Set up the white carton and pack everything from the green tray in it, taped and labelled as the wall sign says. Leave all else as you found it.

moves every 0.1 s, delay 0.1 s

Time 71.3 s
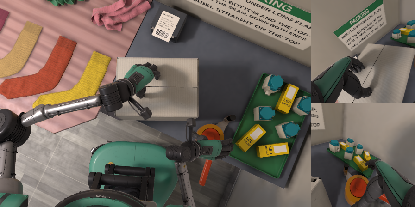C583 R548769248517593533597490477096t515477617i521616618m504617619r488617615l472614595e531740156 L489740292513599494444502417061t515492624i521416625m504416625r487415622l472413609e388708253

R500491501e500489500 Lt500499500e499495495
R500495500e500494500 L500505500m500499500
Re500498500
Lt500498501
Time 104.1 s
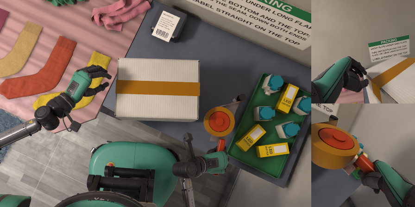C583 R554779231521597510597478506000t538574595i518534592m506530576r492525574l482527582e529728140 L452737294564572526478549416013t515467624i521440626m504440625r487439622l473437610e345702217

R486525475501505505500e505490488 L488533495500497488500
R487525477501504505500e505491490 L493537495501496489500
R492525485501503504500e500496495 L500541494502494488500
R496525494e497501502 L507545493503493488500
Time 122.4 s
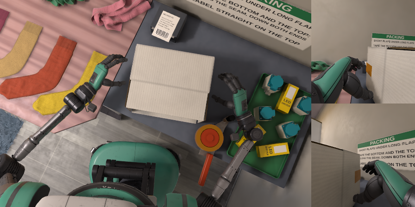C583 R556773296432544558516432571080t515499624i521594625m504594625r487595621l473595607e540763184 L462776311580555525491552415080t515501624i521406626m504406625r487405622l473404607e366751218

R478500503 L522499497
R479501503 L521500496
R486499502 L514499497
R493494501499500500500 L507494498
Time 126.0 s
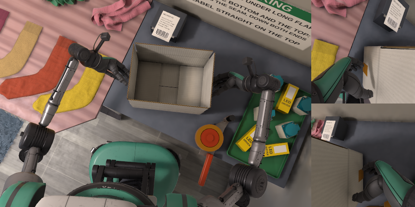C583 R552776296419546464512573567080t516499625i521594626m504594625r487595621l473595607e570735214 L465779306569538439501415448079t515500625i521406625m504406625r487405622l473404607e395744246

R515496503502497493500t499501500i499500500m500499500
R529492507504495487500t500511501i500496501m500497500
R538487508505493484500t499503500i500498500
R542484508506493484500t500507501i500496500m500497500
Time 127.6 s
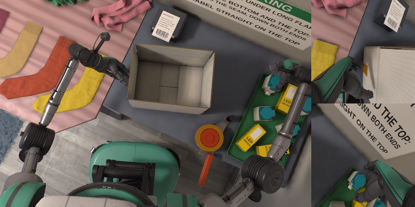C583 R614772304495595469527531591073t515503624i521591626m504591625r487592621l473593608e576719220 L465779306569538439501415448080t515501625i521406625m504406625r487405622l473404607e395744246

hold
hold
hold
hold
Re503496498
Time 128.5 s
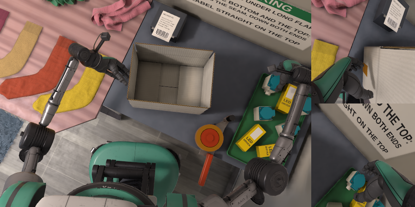C583 R614772304496595469528530591073t515503624i521591626m504591625r487592621l473593608e578715219 L465779306569538439501415448080t515501625i521406625m504406625r487405622l473404607e395745246

Re503490498
Re503491499
hold
hold
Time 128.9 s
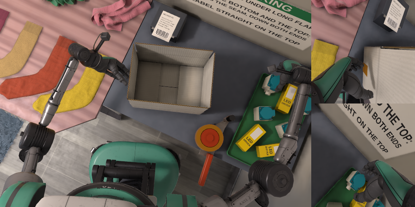C583 R614773304496595469528531591073t515503624i521591626m504591625r487592621l473593608e579712219 L465779306569538439501415448080t515501625i521406625m504406625r487405622l473404607e395745246

hold
R501508499500504499500
R502517499500508499500
R501519500500506500500
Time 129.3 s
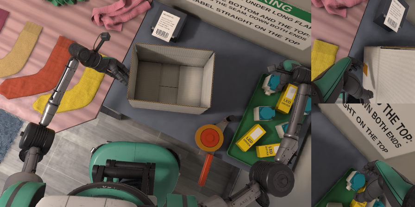C583 R614775304495595469531530590073t515503624i521591626m504591625r487592621l473593608e579713219 L465779306569538439501415448080t515501625i521406625m504406625r487405622l473404607e395745246

R500517500
R500516500
R500515500
R500515500
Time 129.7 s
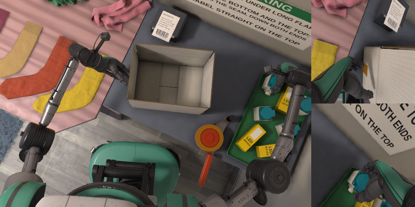C583 R614781304494595470535531589073t515503624i521591626m504591625r487592621l473593608e577715220 L465779306569538439501415448080t515501625i521406625m504406625r487405622l473404607e395745246

R500515500
R500509500
hold
R500500500
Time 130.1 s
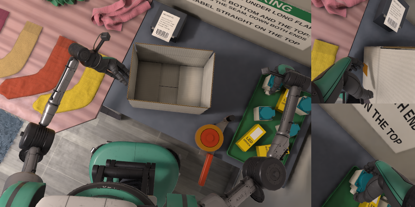C583 R614787304494595470535531589073t515502624i521591626m504591625r487592621l473593608e576717222 L465779306569538439501415448080t515501625i521406625m504406625r487405622l473404607e395745246

hold
Rt500503500i500499500m500497500r500497500l500498501
Rt500506500i500497500m500495500r500495500l500496501
Rr500495500l500495501
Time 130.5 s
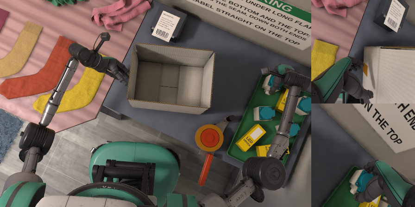C583 R614787304494595470535530589070t515504624i521590626m504588626r487589621l473591609e576717222 L465779306569538439501415448080t515501625i521406625m504406625r487405622l473404607e395745246

Rt500499500i500497500m500495500r500495500l500495501
Rt500498500i500497500m500495500r500495500l500494500
Rm500500499r500495500l500495500
Ri500497499r500495500l500496500
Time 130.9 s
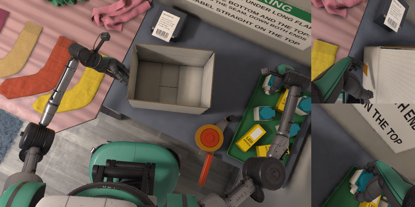C583 R614787304494595470535530589067t515503624i521586626m504585626r488583621l473583609e576717222 L465779306569538439501415448080t515501625i521406625m504406625r487405622l473404607e395745246

Ri500497500m500502500r500495500l500495500
Rt500502500i500501500m500500501r500499500l500501500
Rt500508500i500499500m500498500l500502500
Rt500513501i500496500m500496500
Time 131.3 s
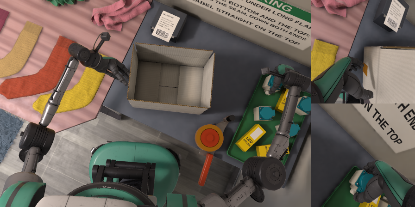C583 R614787304494595470535530589067t516504624i521586626m504586626r487581622l473582609e576717222 L465779306569538439501415448080t515501625i521406625m504406625r487405622l473404607e395745246

Rt500515500i500494500m500496499r500498500
R500498500
R500494500t500513500i500492500m500495500l500498500
R500488500i500491500
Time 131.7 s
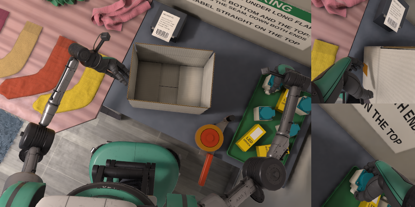C583 R614786304494595470535530589063t516507624i521586626m504585625r487582622l473583609e576717221 L465779306569538439501415448080t515501625i521406625m504406625r487405622l473404607e395745246

R500479500
R500473499m500495499
R499471499
R499473499
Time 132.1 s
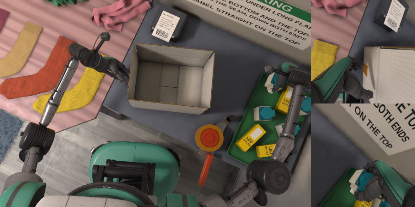C583 R614776304494595470535530589063t516507625i521585626m504584626r487582622l473581609e579713219 L465779306569538439501415448080t515501625i521406625m504406625r487405622l473404607e395745246

R500483500
hold
hold
hold
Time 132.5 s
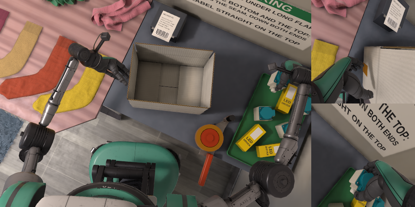C583 R614772304494595470535530589063t516507625i521585626m504584625r487582622l473581609e579712219 L465779306569538439501415448080t515501625i521406625m504406625r487405622l473404607e395745246

R484487495500493500500
R468475489500485500500e515487472
R460469486500481500500
R459469486500480500500
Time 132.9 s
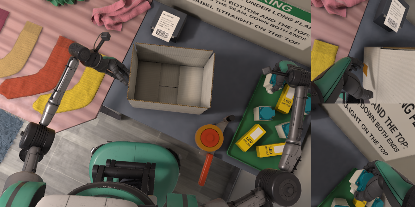C583 R604764300500595469519530594063t516507625i521585626m504584625r487582622l473581609e584708210 L465779306569538439501415448080t515501625i521406625m504406625r487405622l473404607e395744246

R458469488499480500500
R457469489499481500500 L500500500
R456468490499481501500
R456468490499481501500
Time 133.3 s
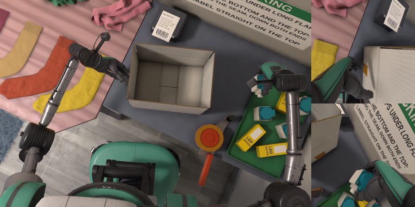C583 R586751295509595470492531595063t516507625i521585626m504584625r487582622l473581609e587703203 L465779306569538439501415448080t515501625i521406625m504406625r487405622l473404607e395744246

R455469490499481500500t499513499r501497500
R455470491499481500500
R456471492499481500500
R456472493499480501500
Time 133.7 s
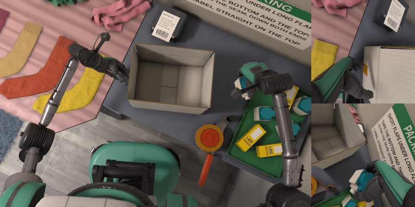C583 R568739291518595473466532589063t515507624i521585626m504584625r488582622l473581609e587702204 L465779306569538439501415448080t515501625i521406625m504406625r487405622l473404607e395744246

R457474494500480501500
R459476494500481500500
R460477495499481500500
R462480495499481500500e493499520
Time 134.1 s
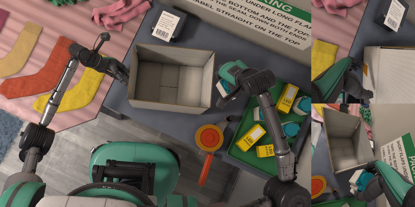C583 R551729289525595479442532575063t515507624i521585626m504584625r488582622l473581609e585703210 L465779306569538439501415448080t515501625i521406625m504406625r487405622l473404607e395744246

R464483496499481500500
R466485496499481500500
R468488496500481500500
R471491497500482500500
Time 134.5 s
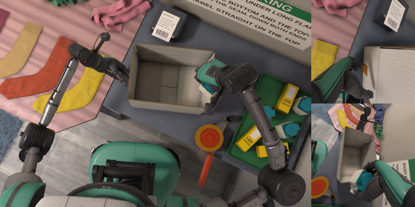C583 R536722287531594487424533556063t515507624i521585626m504584625r488582622l473581609e581703218 L465779306569538439501415448080t515501625i521406625m504406625r487405622l473404607e395744246

R475496498499482500500
R478499498499481500500
R482503499500481500500
R485508499500481500500
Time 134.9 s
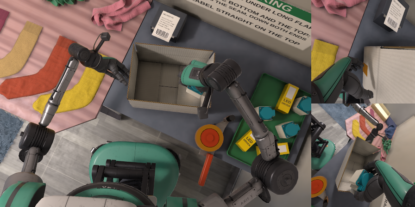C583 R527722287534594495411533532063t515507624i521585626m504584625r488582622l473581609e577704225 L465779306569538439501415448080t515501625i521406625m504406625r487405622l473404607e395744246

R490513499499481500500
R494518499499482500500
R497529500500487500500
R500540500500493500500
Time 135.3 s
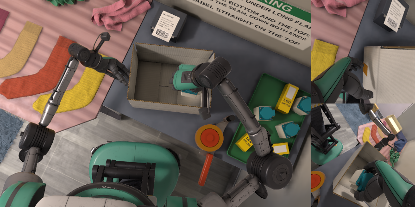C583 R524728287534594502406534510063t515507624i521585626m504584625r488582622l473581609e576706226 L465779306569538439501415448080t515501625i521406625m504406625r487405622l473404607e395744246

R501547500e505511488
R501548500
R502547500501500500500
R502546499
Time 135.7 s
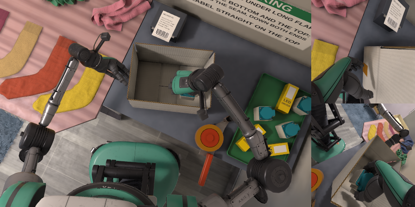C583 R524751287534594503406534507063t515507624i521585626m504584625r488582622l473581609e578713221 L465779306569538439501415448080t515501625i521406625m504406625r487405622l473404607e395744246

R502543499
R502540499
R501537500
R500535500
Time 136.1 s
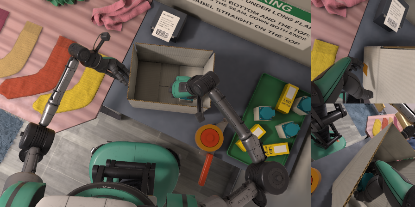C583 R525768287534594504406534507063t515507624i521585626m504584625r488582622l473581609e577718218 L465779306569538439501415448080t515501625i521406625m504406625r487405622l473404607e395744246

R500534500t501512500r499497499
R500532500
R500526500
R499519499
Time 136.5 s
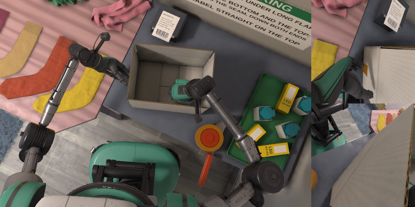C583 R525782287534594504406533507063t516507624i521585626m504584625r487581621l473581609e576722217 L465779306569538439501415448080t515501625i521406625m504406625r487405622l473404607e395744246

R500513499
R500508500
R500504500
hold
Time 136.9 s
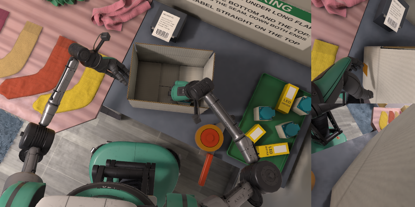C583 R525786287534594504406533507063t516507624i521585626m504584625r487581621l473581609e576724217 L465779306569538439501415448080t515501625i521406625m504406625r487405622l473404607e395744246

Rt499513500
hold
Rt499510500i500494500m501497500
Rt500504500i500498500m500499500r500499500
Rt501500500i500501500m500501500r500501500l500501500
Rt500499500i500502500m500501500r500502500l500502500
Rt500499500i500502500m500502500r500503500l500503500
Rt500498500i500503500m500503500r500503500l500503500
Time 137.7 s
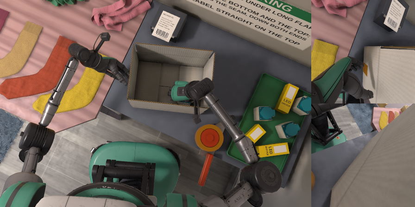C583 R525786287534594504406533507067t516504624i521587626m504585625r487583621l473583609e576724217 L465779306569538439501415448080t515501625i521406625m504406625r487405622l473404607e395744246

Rt500495500i500506500m500508500r500507500l500506500
Rt499495500i500506500r500510500l500508499
Rt499497500i500503500
R500500500t499500500i500501500m500502500r501505500l500505498
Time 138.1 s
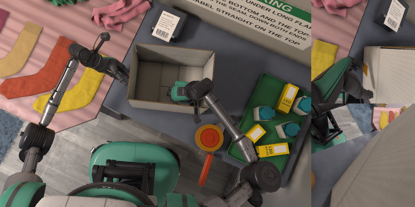C583 R525786287534594504406533507079t516499624i521593626m504593625r487592621l472592608e576724217 L465779306569538439501415448080t515501625i521406625m504406625r487405622l473404607e395744246

hold
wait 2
R500497500 L500497500
R500490500e498495499 L500490500e502492498
R500481500e496490497 L500481500e506484497
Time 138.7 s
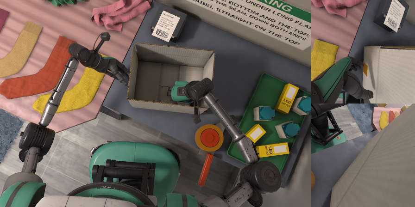C583 R525786287534594504406533507078t515500624i521593626m504593625r488594621l473592608e575723217 L465778306569538439501415448080t515501625i521406625m504406625r487405622l473404607e395744246

R500474500e494486496 L500474500e508478496
R500474499e494486497 L500475498500500500500e507478496
R500478500e495485497 L500478499e506478496
R499480500e495485498 L500480500e506478497
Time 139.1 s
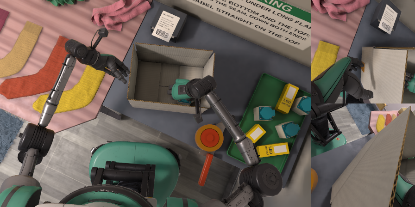C583 R525775287534594504406533507078t515500624i521593626m504593625r488594621l473592608e573717215 L465767306569538439501415447080t515501625i521406625m504406625r487405622l473404607e398734244

R500481500e495485498 L500480501e506479497
R500482500e495486498 L500482500e507480497
R500486499e494487497 L500486499e507481496
R500492499e494492497 L500493499e507485496
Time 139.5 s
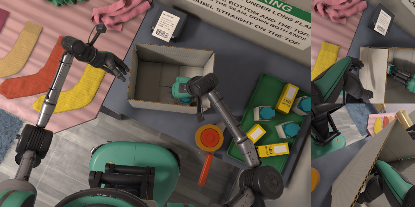C583 R525767287534594504406533507078t515500624i521593626m504593625r488594621l473592608e571711214 L465759306569538439501415447080t515501625i521406625m504406625r487405622l473404607e401725243

Le505494498
hold
hold
hold
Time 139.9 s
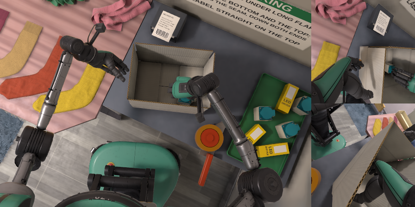C583 R525766287534594504406533507078t515500624i521593626m504593625r488594621l473592608e570710214 L465759306569538439501415448080t515501625i521406625m504406625r487405622l473404607e403724243

R500485500
R499472500
R499466500
R499466500
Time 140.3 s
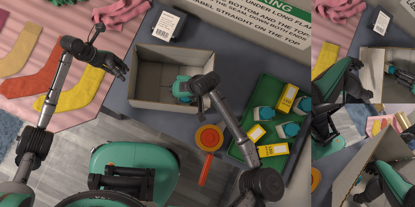C583 R525759287534594504406533507078t515500624i521593626m504593625r488594621l473592608e572708214 L465758306569538439501415447080t515501625i521406625m504406625r487405622l473404607e402724243

R500466500499500500500
R500467500
R500467501
R502466500
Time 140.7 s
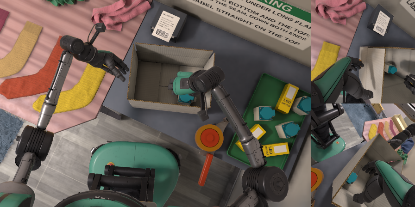C583 R525745287534594504406533507078t515500624i521593626m504593625r488594621l473592608e572704217 L465758306569538439501415448080t515501625i521406625m504406625r487405622l473404607e402724243

R514463498499499504500
R528462497499498508500
R541472495499498508500
R549484494499499507500
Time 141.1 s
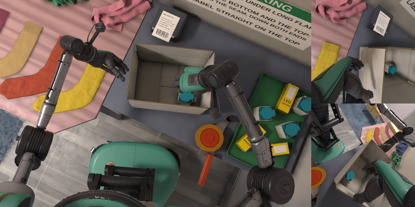C583 R532730287527596504404527505078t515500624i521593626m504593625r488594621l473592608e577698214 L465758306569538439501415448080t515501625i521406625m504406625r487405622l473404607e402724243

R553497494499499505500
R553506493499498503500
R551514493
R549518493500499500500
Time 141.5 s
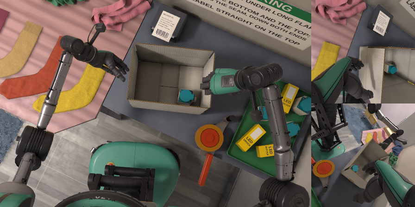C583 R554729284520598503402520502078t515500624i521593626m504593625r488594621l473592608e582694205 L465758306569538439501415447080t515501625i521406625m504406625r487405622l473404607e402724243

R547522492500498500500
R546525491500498499500
R544529491500498498500
R542531490500498497500
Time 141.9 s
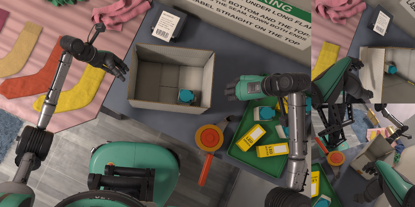C583 R574739281520598504402520500078t515500624i521593626m504593625r488594621l473592608e584693201 L465758306569538439501415447080t515501625i521406625m504406625r487405622l473404607e402724243

R539533490500499497500
R537535489500499496500
R535538489501498496500
R533539488501498495500
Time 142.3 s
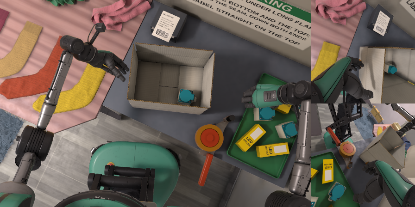C583 R591754277524597504403524498078t515500624i521593626m504593625r488594621l473592608e583696199 L465758306569538439501415447080t515501625i521406625m504406625r487405622l473404607e402724243

R530541487500498495500
R526539488500498494500e497506502
R515525492
hold
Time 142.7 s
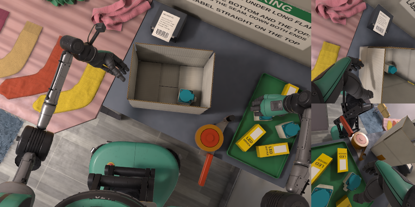C583 R604771272530595505405531495078t515500624i521593626m504593625r488594621l473592608e582698200 L465758306569538439501415447080t515501625i521406625m504406625r487405622l473404607e402724243

R500500499
hold
R500500500t500503500i500499500m500498500r500498500l500501500
R500505500t500505501i501500500m500499500
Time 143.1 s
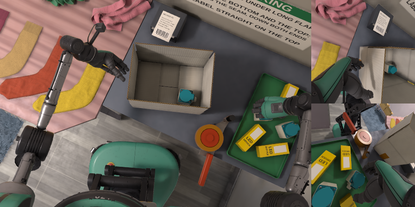C583 R604772271531595506405531495078t515500624i521593626m504593625r488594621l473592608e582698200 L465758306569538439501415447080t515501625i521406625m504406625r487405622l473404607e402724243

R500509500t500509501i500497500m500498500
R499512500t500501500i500501500m500500499
R499513500t500503500i500499500m500499500
R499514500t500496499
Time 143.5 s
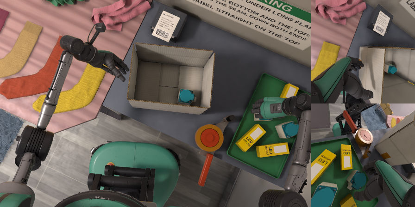C583 R604775271531595506405531495070t515507625i521592626m504592625r488592621l473593608e581700201 L465758306569538439501415447080t515501625i521406625m504406625r487405622l473404607e402724243

R500514500
R500514500
R500514500
R500515500
